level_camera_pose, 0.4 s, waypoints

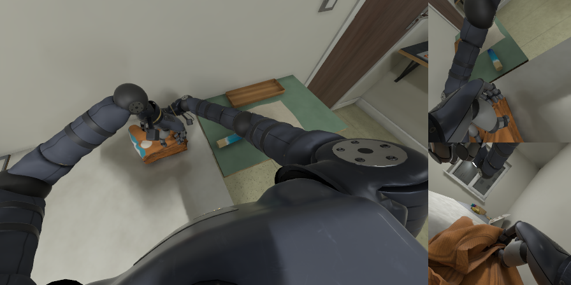R -301 550 375, -61 73 -31, -65 -68 -33, 0, tips 16 45 121, 21 58 125, 5 56 124, -13 53 122, -27 55 109. L -158 465 268, -27 95 -15, -83 -31 -46, 37, tips 15 -21 124, 21 -73 125, 4 -73 126, -13 -73 122, -28 -75 110. Base. Head -25 60. Camera 639, 0 87 50, 100 0 0
R425638344439573469435432467000t500500500i500500500m500500500r500500500l500500500 L461616317473595485417469454037t500500500i500500500m500500500r500500500l500500500 B500500500 E500500

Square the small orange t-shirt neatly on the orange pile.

R426636345t502511495i499488496m500495498l500499500 Lt500501500m500501500r500501500
